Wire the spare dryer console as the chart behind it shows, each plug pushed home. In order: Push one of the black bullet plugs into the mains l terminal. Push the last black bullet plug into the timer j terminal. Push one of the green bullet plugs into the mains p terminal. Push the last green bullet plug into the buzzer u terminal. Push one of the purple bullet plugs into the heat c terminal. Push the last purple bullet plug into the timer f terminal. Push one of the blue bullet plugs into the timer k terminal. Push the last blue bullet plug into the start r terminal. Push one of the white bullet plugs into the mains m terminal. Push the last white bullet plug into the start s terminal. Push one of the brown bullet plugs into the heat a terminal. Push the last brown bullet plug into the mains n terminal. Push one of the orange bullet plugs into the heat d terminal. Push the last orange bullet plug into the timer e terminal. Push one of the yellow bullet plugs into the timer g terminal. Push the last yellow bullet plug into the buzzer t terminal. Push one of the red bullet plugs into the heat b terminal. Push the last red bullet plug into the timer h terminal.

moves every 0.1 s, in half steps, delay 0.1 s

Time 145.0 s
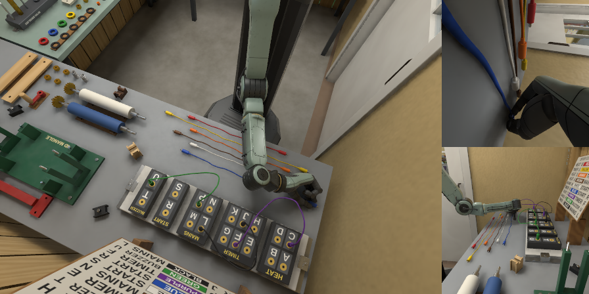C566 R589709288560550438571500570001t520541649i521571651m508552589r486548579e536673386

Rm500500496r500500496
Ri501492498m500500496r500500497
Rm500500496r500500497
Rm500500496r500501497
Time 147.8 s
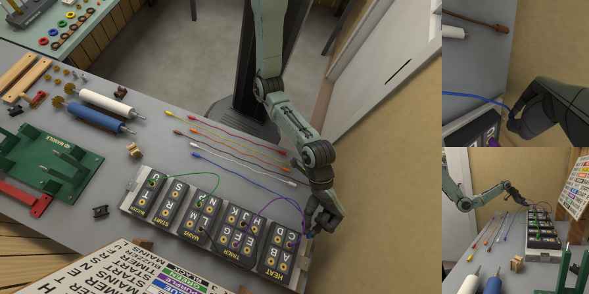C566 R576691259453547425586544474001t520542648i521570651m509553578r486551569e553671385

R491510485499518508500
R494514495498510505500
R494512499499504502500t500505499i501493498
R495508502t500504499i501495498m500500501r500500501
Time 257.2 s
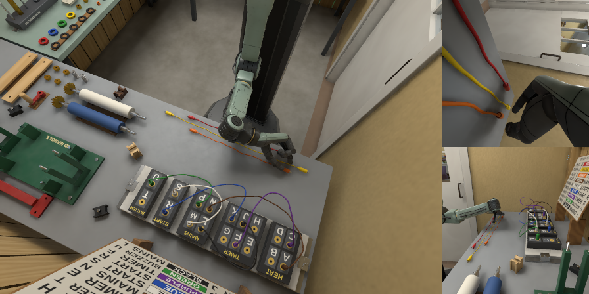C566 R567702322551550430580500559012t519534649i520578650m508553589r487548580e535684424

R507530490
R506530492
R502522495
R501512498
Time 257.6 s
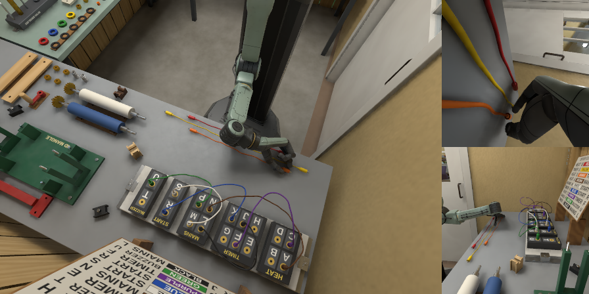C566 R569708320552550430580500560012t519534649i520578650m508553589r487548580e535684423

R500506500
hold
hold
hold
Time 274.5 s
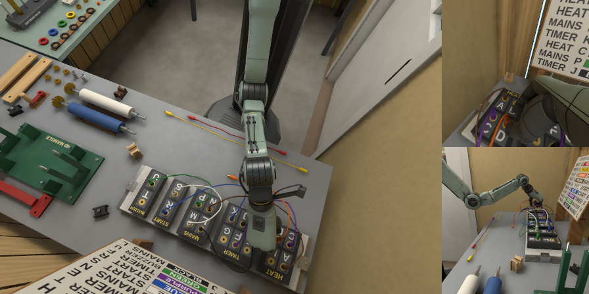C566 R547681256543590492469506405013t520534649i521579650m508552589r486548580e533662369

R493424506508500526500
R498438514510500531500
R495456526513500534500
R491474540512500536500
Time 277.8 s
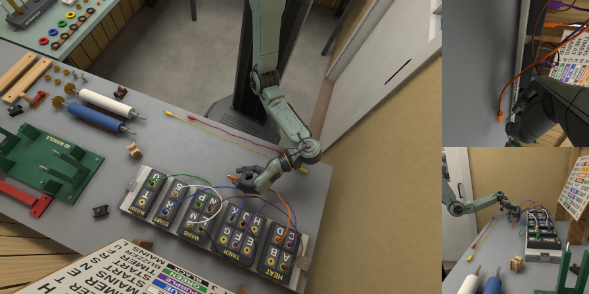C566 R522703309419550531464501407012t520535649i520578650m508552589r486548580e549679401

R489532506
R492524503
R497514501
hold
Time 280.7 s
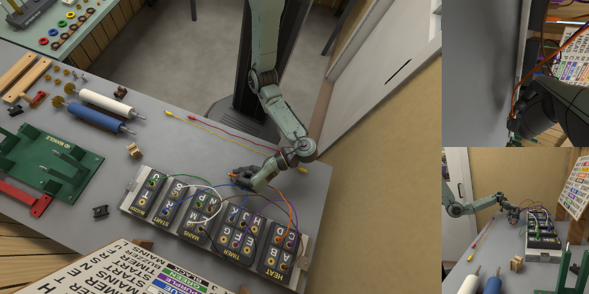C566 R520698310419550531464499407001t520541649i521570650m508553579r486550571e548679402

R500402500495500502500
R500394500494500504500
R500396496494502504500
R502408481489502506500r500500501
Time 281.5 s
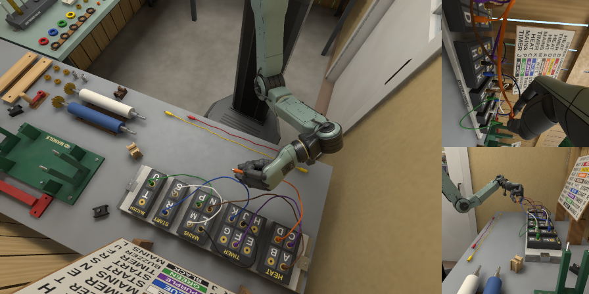C566 R522664297415549522463476410001t519542649i521570650m508553581r486550571e553673389

R513528427473502512500r500501498
R510558449478500510500m500500498
R505580469481500507500
R502594486487498505500
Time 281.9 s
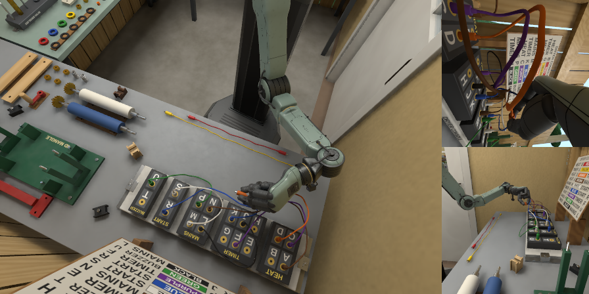C566 R524676285412545515464458417001t519541649i521569651m509553578r486551570e555670384

R501592494492498503500
R499574497495500502500
R497550497
R498528495
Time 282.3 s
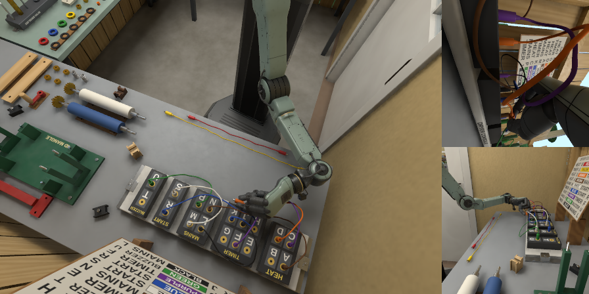C566 R523693284411544513465453419001t519541649i521569651m509553578r486551569e555670384

R498514495i501493498
Rt501506499i501494498
Rt501505499i501495498m500500502r500499502
Rm500500503
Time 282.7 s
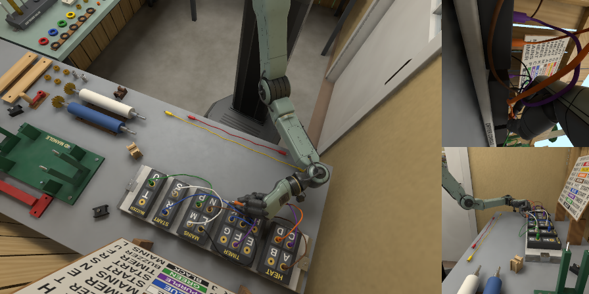C566 R523694283411544513465453419001t519541649i522569650m509553578r486551570e555670384

Ri501495499r500499503
hold
hold
R500502500498498499500
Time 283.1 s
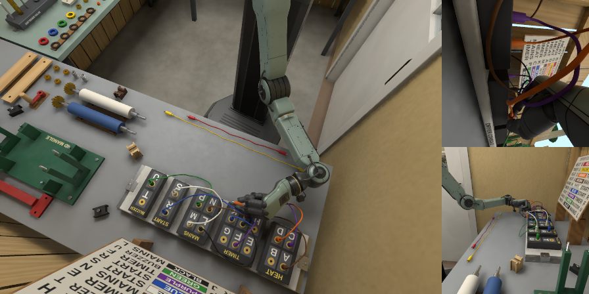C566 R523694283411544513465453419001t519541649i522569651m509553581r486550573e555670384

Rm500499501
R498502499499498497500t501505499m500499502r500500501
R498502499498498495500i500496499
R498504499t501504499m499500502r500499502
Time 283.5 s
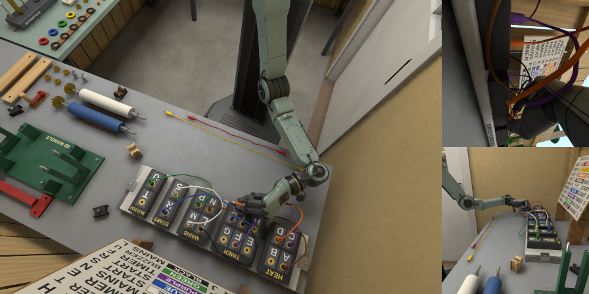C566 R523694283412547510465453419001t518541649i522569651m509552583r486550573e555671385

R496506498499498497500m499500502r500499502
R497506497499498497500m500500502
R497506497499498497500i501496499m500500502r500500502
hold
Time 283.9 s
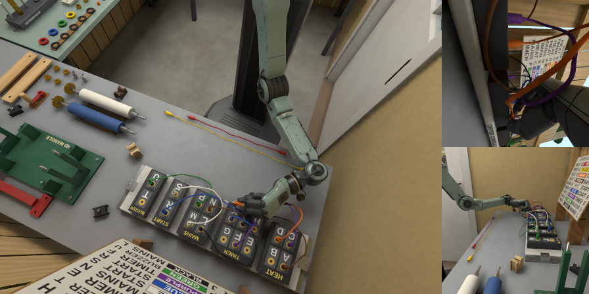C566 R523695282413548509466453419001t517540649i522569651m508552585r487549576e554671386

hold
R498502499i500497499m500500501
Rr500500501
Rt502505499i500496499m500500501
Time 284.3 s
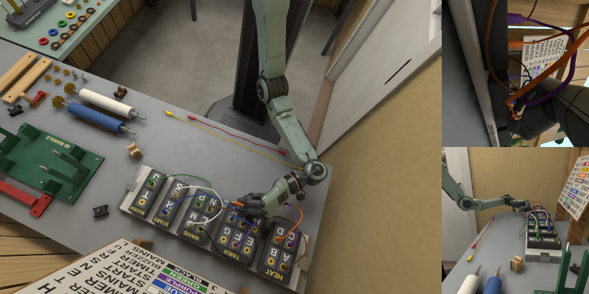C566 R523695282413548509466453419001t517540649i521569651m508552586r486549577e554671386

R498498499t503510498i502491497m500500499r500500499
R499494502t503515496i502486495m500500497r500500497
R500484504499500497500t503516496i502485495m500500496
R502468510498500495500t502511497i501490497m500500496r500500497
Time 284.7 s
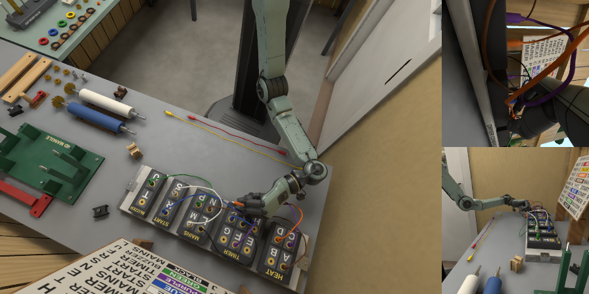C566 R523693283413549508465453419000t518541649i522568650m508552584r486549575e554672387

R503446512499500488500t502509498i501492498m500500496r500501497
R502430510497498481500t502510497i501490497m500500496r500501497
R498416504495498472500t503512497i502489496m500500496r500501497
R496412500493498466500t502514496i502487495r500501497
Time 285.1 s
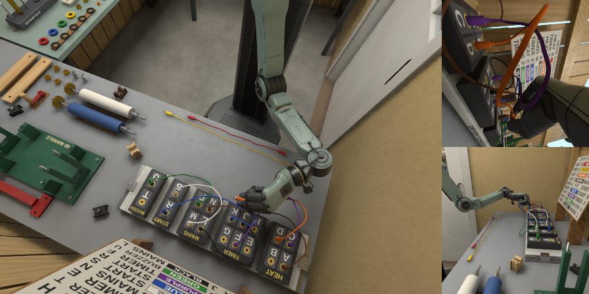C566 R524679285422562506460457420000t518541649i521569651m508553579r486550571e553673388

R495420496493498466500t503515496i503485495m500501497r500501497
R496434489494498464500t503517495i503484495
R496454480494496464500t503518494i503483494r500501498
R497472472494496464500
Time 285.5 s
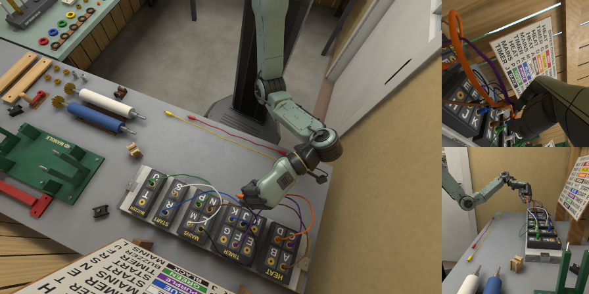C566 R524665281444583500450466420000t518542649i522569651m508554576r486551568e551669381

R498486466494498464500t503515495i502485494
R498494462494496464500t503514496i502486495
R496496454492496464500t502512497i501488496
R496496450492496464500t503514496i502486496
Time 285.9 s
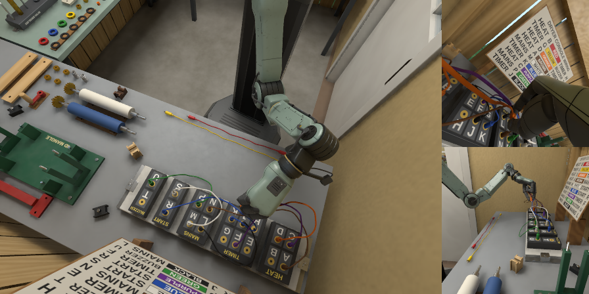C566 R524664273466594495445476420000t518542649i522569651m508554576r486552567e547664373

R498498446491494465500t503516495i502485495
R499498445490494465500t503517495i502483494
R498498442490494465500t503518494i502482493
R497500444490494465500
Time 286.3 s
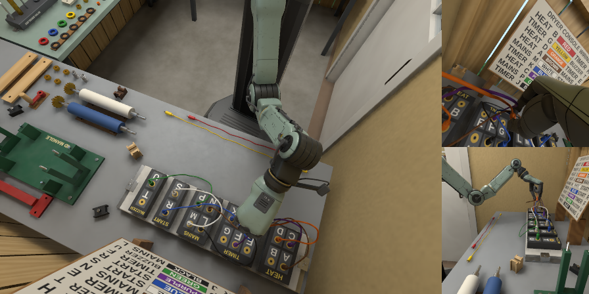C566 R525663261492599489443486419000t518542649i521568651m508554576r486552567e540659366

R497504448487496466500
R498512455485496465500
R497530468485496465500
R494546480485496465500
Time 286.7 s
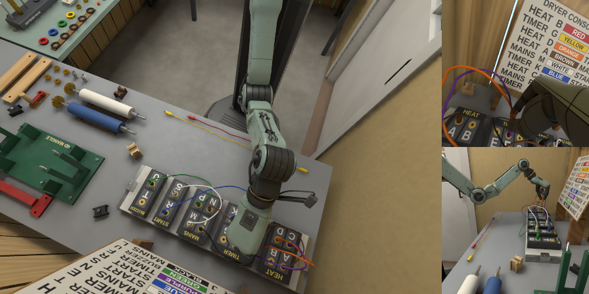C566 R526666250519596480443494418000t517542649i522568651m508554576r486552567e533657364

R493564490487496466500
R495574498488496468500
R496572500489498475500
R497564501492498483500
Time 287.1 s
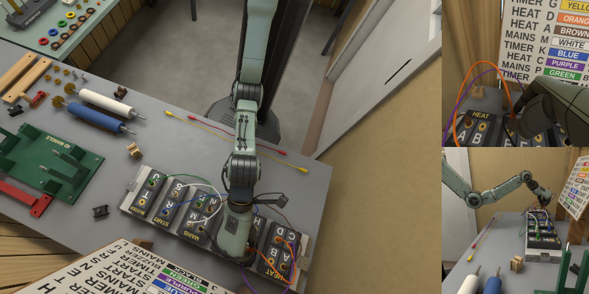C566 R526680248541587473445500416000t517542649i522568651m508554576r486552567e528662371

R499546502495500491500
R498528504497500497500
R499514502
Rt503513497i502487496
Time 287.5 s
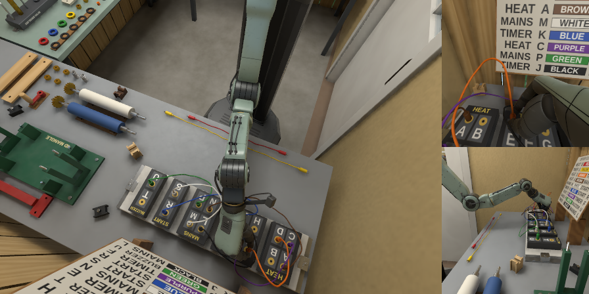C566 R526686248545584472446501416000t517542649i522568651m508554576r486552567e527665374

Rt503509498i502491498
hold
Rt502510498r500500501
Ri501489496m500500501
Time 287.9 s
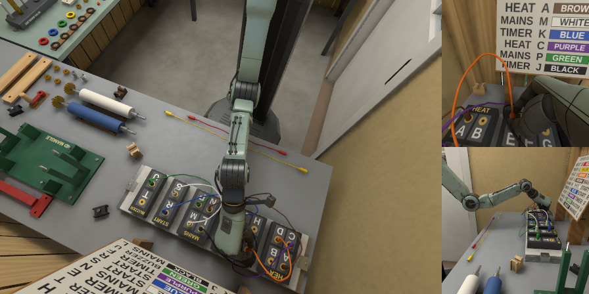C566 R526687248545584471446501416001t518541649i522569651m508554576r486552567e527665374

hold
hold
hold
hold
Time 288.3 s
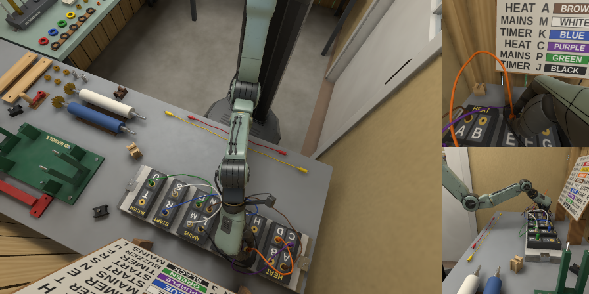C566 R526687248545585471446501416001t518541650i522569651m508554576r486552568e527665374

hold
R498506499502502496500
R498512499505502494500
R498514499
R498514499501500498500
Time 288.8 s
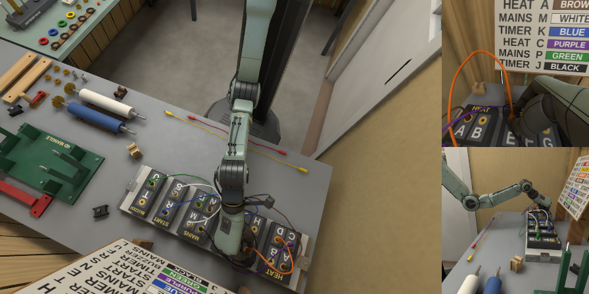C566 R526688248547584473445504417001t518541650i522569651m508554576r486552568e527664373

R500514500t503513496i502488496
R499514502t503515496i502487496
Rt503516495i503485495m500501500r500500499
Rt503518495i503483495
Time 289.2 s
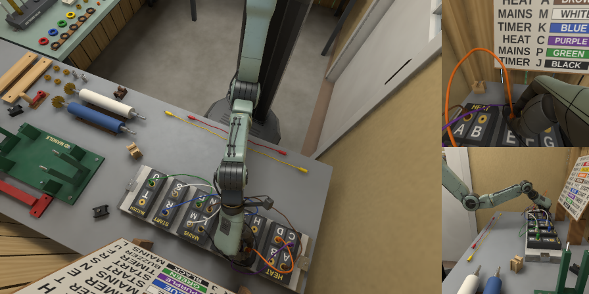C566 R526689248547584473445504417000t518542649i522569651m508553575r486552568e527664373

Rt503519494i503482494
Rt503519494i502481493m500500501
Rt503519494
hold
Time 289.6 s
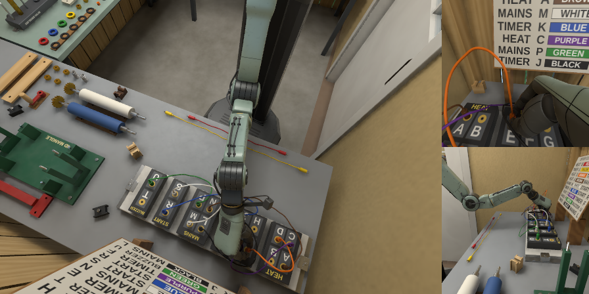C566 R526689248547584473445504417000t518542649i522568651m508554574r486552567e527664373

hold
R500510500t504523492i504478491
Rt505533487i506468486m500500502r500500501
R500514500t506536485i507465484
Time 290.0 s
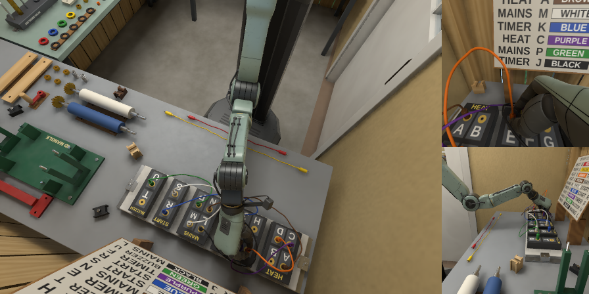C566 R526690248547584473445504417000t518542649i522568651m509554574r486552567e527664373

R500518500i507465483
R499522502
R499526502i507465483m500500501r500500499
R498528499
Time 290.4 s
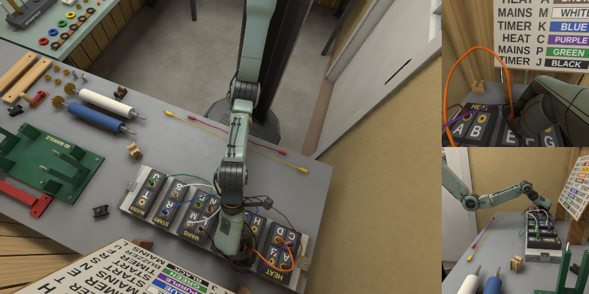C566 R526690248547584472445503417000t517542649i522567651m509554574r486552568e527664374

R500530500
R500528500
hold
hold
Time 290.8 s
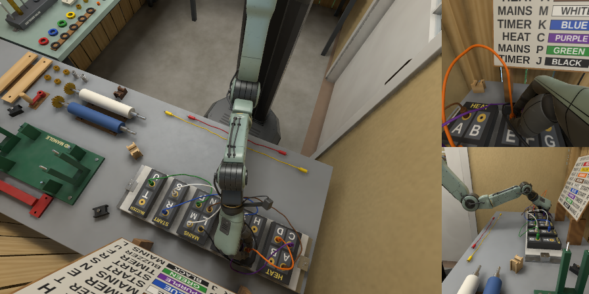C566 R526691248547584472445503417000t518542649i522567651m509554573r486552567e527665374

hold
hold
hold
hold
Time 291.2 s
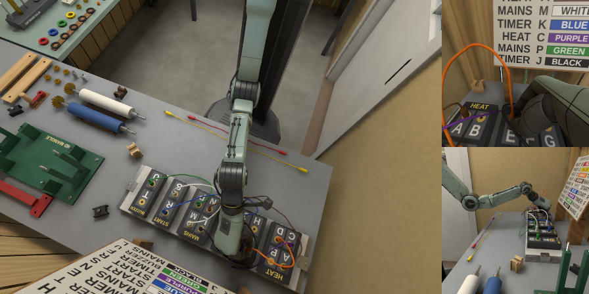C566 R526691248547584472445503417000t518542649i522567651m509554573r486552567e527665374

R500520500t506537484
R499516502t505531488i505471487m499500502r500499502
R499510502501500498500t503514495i502489495m499499508r500498506
R499502502t502497499i499506499m499499514r500497509
R497492503t502492499i498510499m500499511r500499507
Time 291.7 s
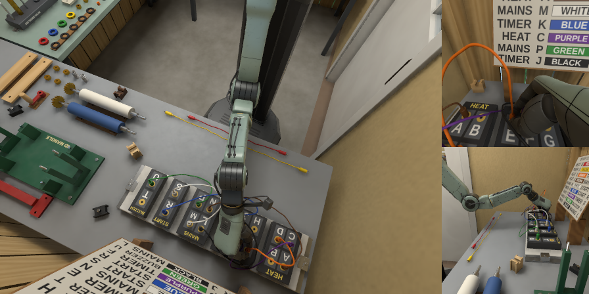C566 R526691249546584472445503417000t518542649i522570651m508552577r486549573e527665374

R489482506t502491500i498510499m500500509r500499507
R480468511501500498500t501493500i498508499m500501507
R472446514t500498500i499505499m499501507
R468420518i499503500m499501508
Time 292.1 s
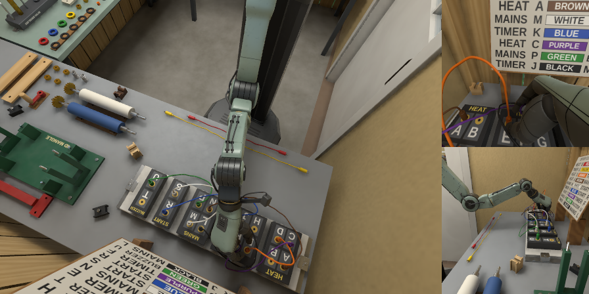C566 R522683251546584472444503417013t520534648i520580649m508552588r487548579e525664374

R466406522t500501500i500500501m499501505
R471404526i500497501m500501500
R480408530500498500500m500500498
R496420533497494503500
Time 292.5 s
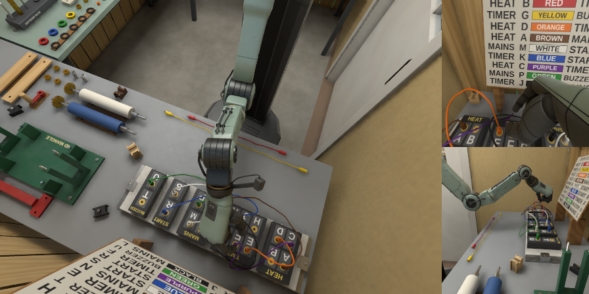C566 R515662256547584472444503417013t520534648i520579650m508553591r487548579e521661371

R510438535492488507500m500500499
R522460534488482512500
R528478530483478512500
R529490528481476513500
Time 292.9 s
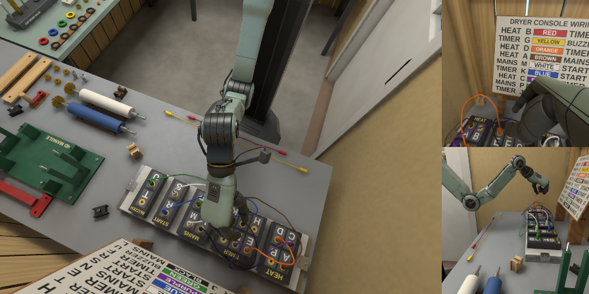C566 R519652264543585469455491411012t520534649i520578650m508553590r487548579e521664374

R529494528480474515500
R529494528479474517500
R529494528479474517500
R529496528480474515500
